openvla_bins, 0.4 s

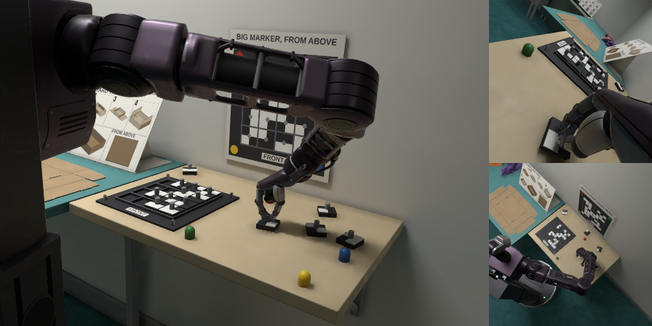R 55 116 933, -6 96 28, -84 -20 51, 5, tips 13 29 104, 20 46 106, 5 48 105, -9 34 53, -18 33 49. Base. Camera 404, 6 -96 -28

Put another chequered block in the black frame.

101 90 136 129 137 124 0 127 127 129 128 128 128 128 128 128 128 129 127 128 129 126 128 128 128
